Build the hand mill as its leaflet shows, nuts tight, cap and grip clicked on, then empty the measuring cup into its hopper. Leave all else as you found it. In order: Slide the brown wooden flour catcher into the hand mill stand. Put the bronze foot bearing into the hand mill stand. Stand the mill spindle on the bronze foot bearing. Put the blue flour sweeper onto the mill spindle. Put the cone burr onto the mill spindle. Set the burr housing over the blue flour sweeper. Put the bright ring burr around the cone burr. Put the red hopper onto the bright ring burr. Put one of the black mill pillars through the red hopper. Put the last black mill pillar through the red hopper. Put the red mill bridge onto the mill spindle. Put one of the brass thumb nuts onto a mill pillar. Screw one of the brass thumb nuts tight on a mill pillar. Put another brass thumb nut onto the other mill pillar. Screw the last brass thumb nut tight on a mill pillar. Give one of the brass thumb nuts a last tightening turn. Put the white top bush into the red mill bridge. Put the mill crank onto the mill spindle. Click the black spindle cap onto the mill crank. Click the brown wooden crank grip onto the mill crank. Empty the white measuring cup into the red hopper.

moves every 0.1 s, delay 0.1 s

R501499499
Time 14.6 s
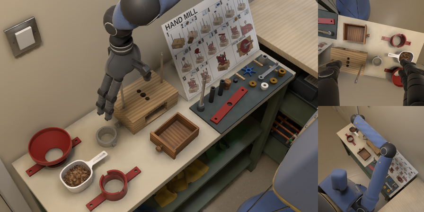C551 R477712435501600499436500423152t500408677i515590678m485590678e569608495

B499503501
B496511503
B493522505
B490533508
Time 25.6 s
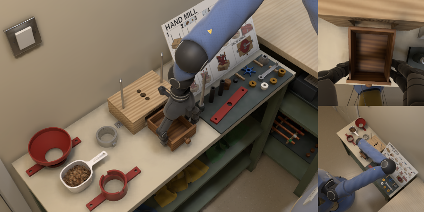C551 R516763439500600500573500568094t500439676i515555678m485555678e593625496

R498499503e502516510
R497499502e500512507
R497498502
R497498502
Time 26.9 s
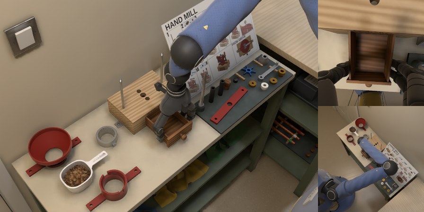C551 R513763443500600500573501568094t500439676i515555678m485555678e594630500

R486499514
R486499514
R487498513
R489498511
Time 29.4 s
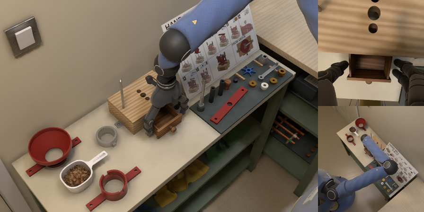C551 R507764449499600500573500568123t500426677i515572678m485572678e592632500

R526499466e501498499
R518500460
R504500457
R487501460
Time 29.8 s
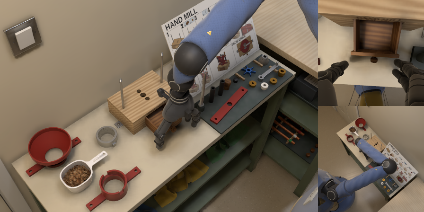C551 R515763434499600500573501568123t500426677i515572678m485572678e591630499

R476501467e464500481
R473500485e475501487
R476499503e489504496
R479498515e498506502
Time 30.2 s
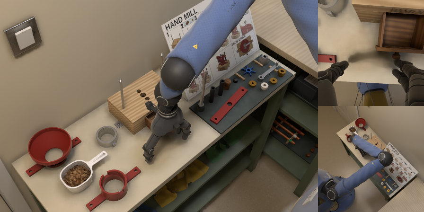C551 R505764424500600500573500568124t500426677i515572678m485572678e577628491

R481498519e500505503
R483498517
R486498513
R492498507
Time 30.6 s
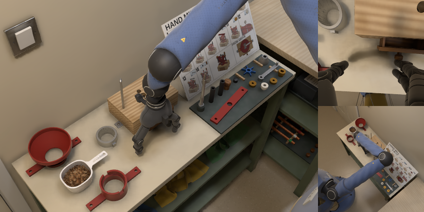C551 R498764432500600499573500568124t500426677i515573678m485572678e576630492

hold
hold
hold
R500499499
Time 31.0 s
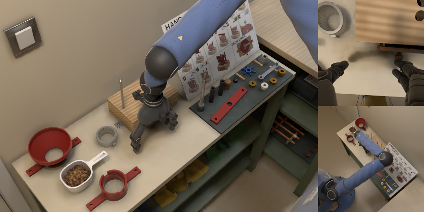C551 R496764433499600500573501568124t500426677i515573678m485572678e576630492

R499499500
R498499501
R498499502
R498499502
R498498502
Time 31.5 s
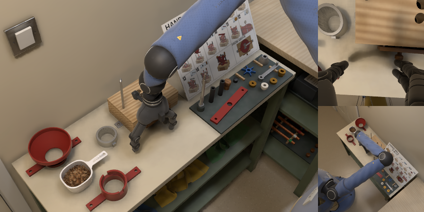C551 R495764434499600500573501568124t500426677i515573678m485572678e576630492

R498498501
R498499501
R498499501
R497499502
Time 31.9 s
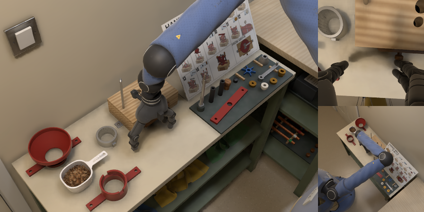C551 R495764435500600500573501568124t500426677i515573678m485572678e576631492

R498499501500499500500
R500499498500499500500
hold
R500498499
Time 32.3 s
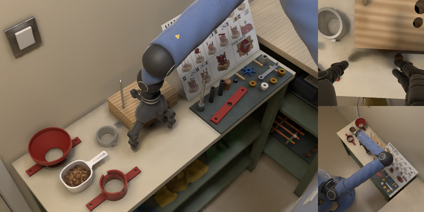C551 R494764435500600500574500567124t500426677i515573678m485572678e576631492

hold
hold
hold
R502495496
R504492494i500499500
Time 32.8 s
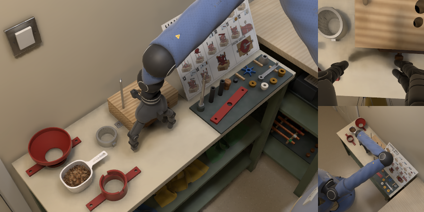C551 R494764435500600499574501567124t500426677i515573678m485572678e576631492

R504493495
R502497497
hold
hold
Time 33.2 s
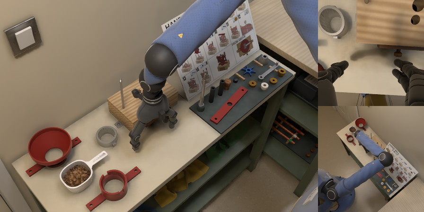C551 R496762434500600500573501568124t500426677i515572678m485572678e577630492

hold
R500496499
R500492499e499494500
R500487499e499488500
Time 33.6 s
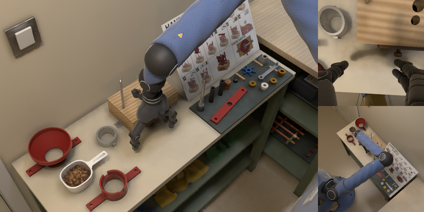C551 R496761434500600500573501568124t500426677i515572678m485572678e577629492

R500482498e499485501
R501478498e500483501
R501474499e501480501
R501473499e501479501
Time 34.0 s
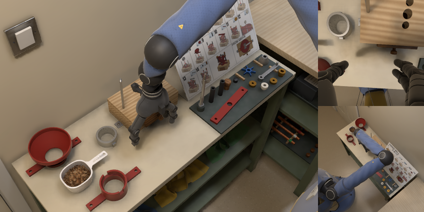C551 R496753434500600500573500568124t500426677i515572678m485572678e577622491

R500475499e500480501
R500477499e499481501
R500479498e499481501
R500478498e499481501
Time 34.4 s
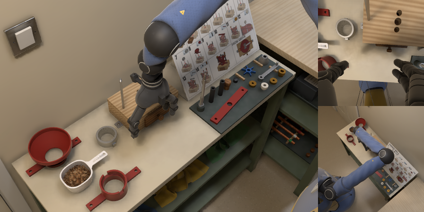C551 R496743434500600500573500568124t500426677i515572678m485572678e578612491

R501477499e500481501
R501476499e500480501
R500476499e500480501
R500478498e499481501
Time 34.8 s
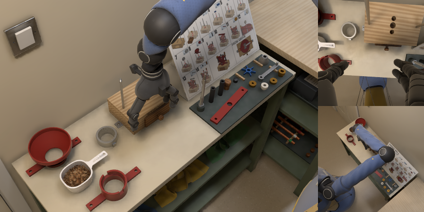C551 R496733434500600500573500568124t500426677i515572678m485572678e578603491

R500478498e499482501
R501479499e499482501
R501478499e499481501
R500477499e500480501
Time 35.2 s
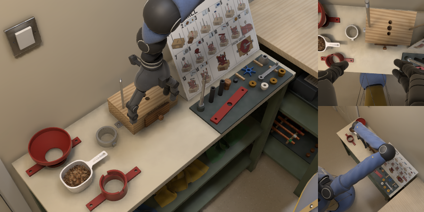C551 R496724434500600500573500568124t500426677i515572678m485572678e578594491

R500477498e500481501
R500478498e499482501
R501477499e500481501
R501478499e500481501
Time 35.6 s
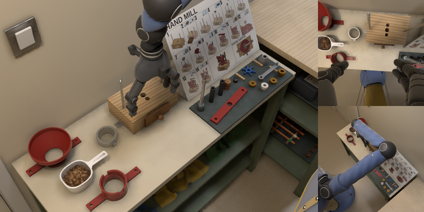C551 R496715434500600500573500568124t500426677i515572678m485572678e578584491

R500478498e499482501
R500478498e499482501
R500480499e499483502
R501484499e497485502
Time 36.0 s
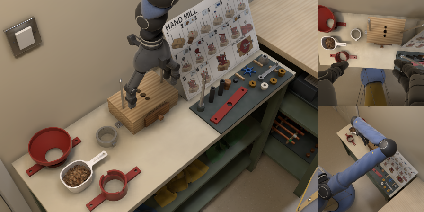C551 R496706434500600500573500568124t500426677i515572678m485572678e577575491

R501489499e498490502
R500494498
hold
hold
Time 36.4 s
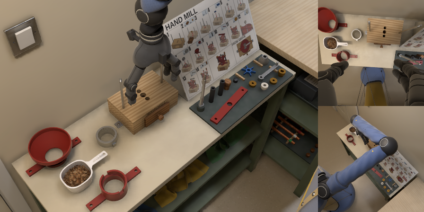C551 R496703434500600499573500568124t500426677i515572678m485572678e577570492

hold
hold
R511502503t500502500i500498500m500499500
R523506508t500510500i500490500m500491500
R535511514500502500500t500512500i500488500m500489500
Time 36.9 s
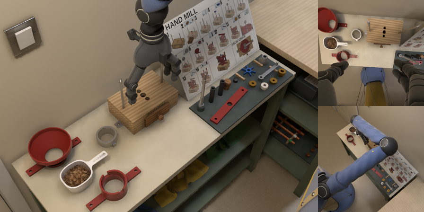C551 R497703435500600500573500568123t500427677i515572678m485572678e578570493

R543514518501503500500i500488500m500489500
R547516521501504499500t500506500i500488500m500489500e536511523
R546516521500504499500t500504500i500488500m500488500e538512522
R546517522500504499500t500505500i500488500m500488500e541515522
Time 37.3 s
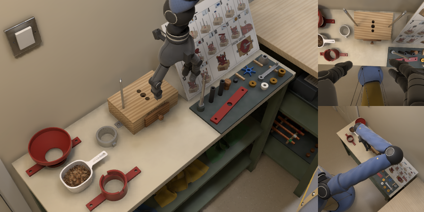C551 R514709442500600500576500565098t500438677i515557678m485559678e592574501

R546517523501504499500t500507500i500488500m500488500e543517522
R546517525501505499500t500509500i500488500m500488500e545519520
R545516526501505499500t500509500i500488500m500488500e546520519
R544516526501505499500t500511500i500488500m500488500e549521518
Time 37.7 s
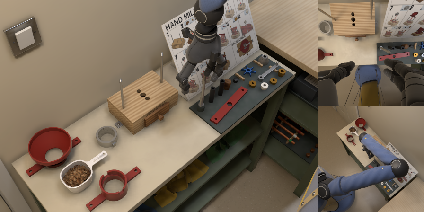C551 R534717453500600500580500560075t500446677i515543678m485544678e611581511

R544517527501504499500t500512500i500488500m500488500e550522515
R543518528501504499500t500512500i500495500m500489500e552525513
R543517528501505499500t500512500i500495500m500494500e554526511
R543517528501505499500t500512500i500496500m500496500e557529509
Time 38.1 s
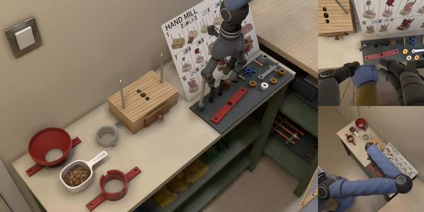C551 R553725465501600501584499555048t500460677i515530678m485530678e633590517

R542517528501505499500t500502499m500497499e557530506
R542517529501505499500t500508498i500490498m500491498e558531502
R542517530501505499500t500502500i500499500m500499500
R542518530502505499500t500509499i500496499m500495499
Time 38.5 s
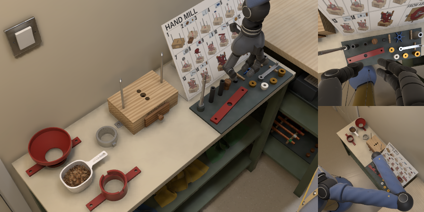C551 R572733478502600501588498548033t500469676i515525678m485524678e659603520

R542517530502504499500t500500501i500504501m500504501
R541517529501504498500t500500501
R541517528501505498500
R539516527502505499500
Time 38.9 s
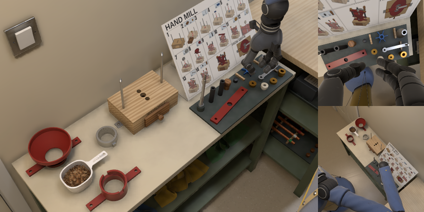C551 R590742491503600501591497542029t500473676i515525678m485524678e686621516

R538515526502504499500
R531511521501503499500
R520507513
R513504509502501499500e513511493
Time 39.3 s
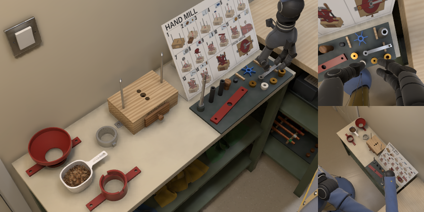C551 R606748502503600501593497537031t500473677i515526678m485526678e707640507

R511503508e511506494
R512503507501501499500e514506493
R513504507e513507492
R514504508e515506491
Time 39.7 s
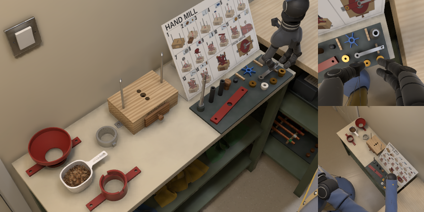C551 R611751506504600502593496535031t500473677i515526678m485526678e712644504

R515504509e517507489
R514504507e514503491
R507501504e507501495
hold
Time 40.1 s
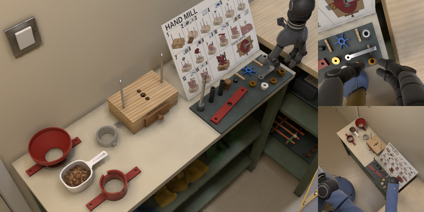C551 R618753510504600502593496535031t500473677i515526678m485526678e718646500

hold
hold
hold
hold
R500505497500501500500
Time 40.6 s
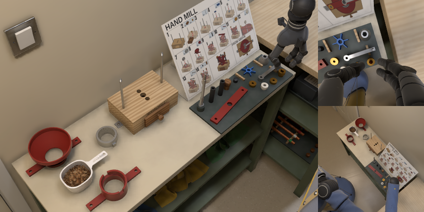C551 R618754510504600502593495535031t500473677i515526678m485526678e718646500

R500513497
R501516498500501500500e499494502
R500515499e497493503
R500513498e500497501
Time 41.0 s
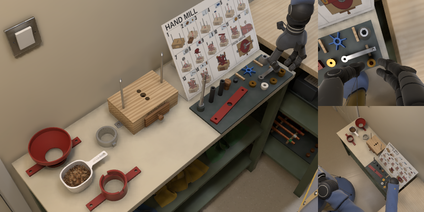C551 R618758510505600502594495534031t500473677i515526678m485526678e717644501

R500511499e500499501
R501505499e501500499
Re502500499
hold
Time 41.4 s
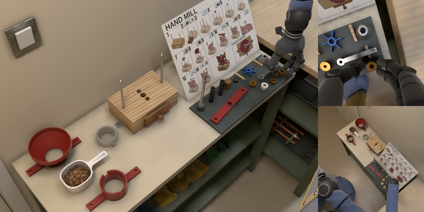C551 R618764510505600501594495534031t500473677i515526678m485526678e715643502

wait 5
R500498499
hold
hold
R500499499t500505500i500496500m500496500
Ri500495500m500495500
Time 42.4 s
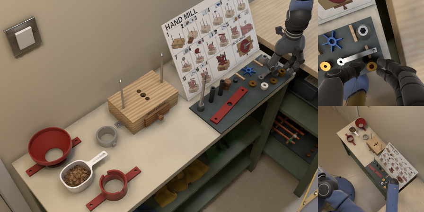C551 R618763510504600502594495534031t500473677i515526678m485526678e716643502

Rt500505500i500495500m500495500
Rt500505500i500495500m500495500
Rt500505500i500495500m500495500
Rt500500499i500495500m500495500
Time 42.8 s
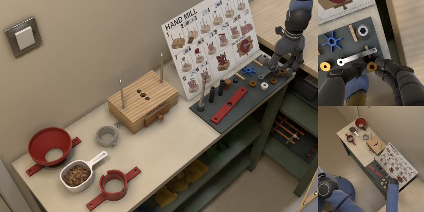C551 R618764510504600502594495534020t500478677i515521678m485521678e716643502

Rt500505498i500497499m500497499
Rt500512495i500493497m500493497
Rt500519493i500489495m500489495
Rt500518493i500488495m500488495
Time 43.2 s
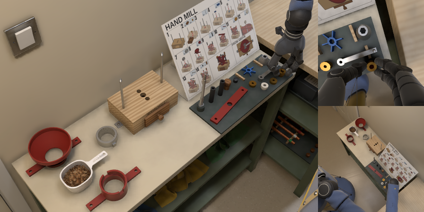C551 R618764510504600502594495534017t500479677i515519678m485519678e716643502

Ri500487495m500487495
Rm500486495
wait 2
R499487499
R495475498
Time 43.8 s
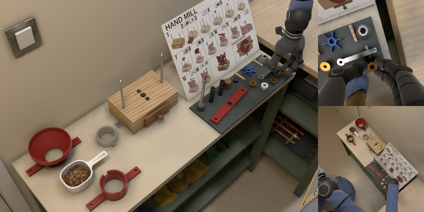C551 R618764510504600502594495534015t500481676i515518678m485519678e716643502

R481469493
R466468489
R456467486
R456468485
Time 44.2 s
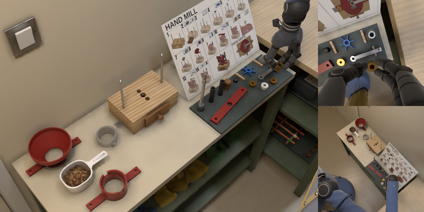C551 R610752508504600502594496534015t500481676i515518678m485519678e710641506

R467474487
R480482490e482489508
R486487491e486488505
R486487492e488488506
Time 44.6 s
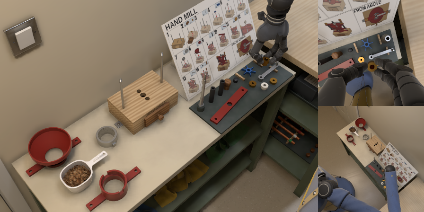C551 R596742503505600502594495534015t500481676i515518678m485519678e696635513

R485486492500499500500e486489505
R483484490e484488506
R473476484e472481509
R464468477e460472511
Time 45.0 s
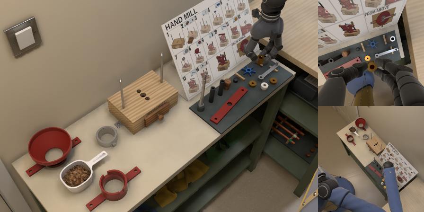C551 R589736500504600502594495535015t500481676i515518678m485519678e688630516

R459465473e456471511
R459465471499499500500e456472508
R460468470e454472505
R459471469e450468502
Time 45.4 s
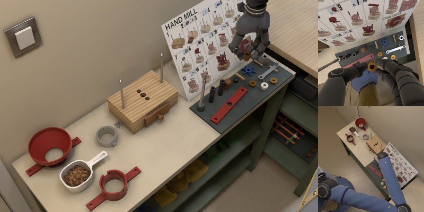C551 R573723490504600502593495535015t500481676i515518678m485519678e668616521

R459476470e451468500
R457480471e450473498
R454488473500499500500e446481497
R449496475e443486496
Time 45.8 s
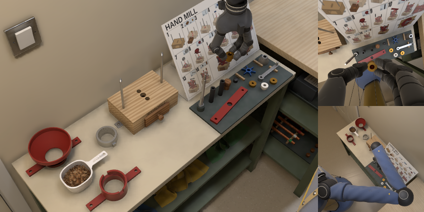C551 R555713477505600502593495536015t500481676i515518678m485519678e644602521

R446504480499499501500e443493494
R446511484e445497492
R447517489e445491487
R448521494e446494485
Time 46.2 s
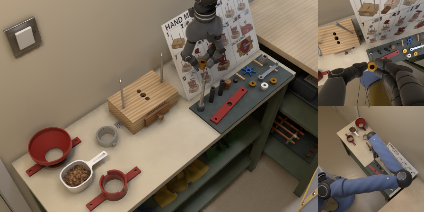C551 R532714469505600502593495537015t500481676i515518678m485519678e617596518

R449524498500499501500e452506489
R450528500e456517492
R451530503e457520491
R453531505e458521489
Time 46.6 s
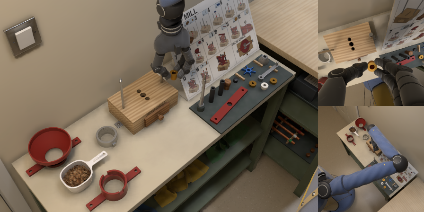C551 R509725467506600501592494538015t500481676i515518678m485519678e593597512

R456529506e465528492
R461527506e471531494
R473523505501500502500
R487518504
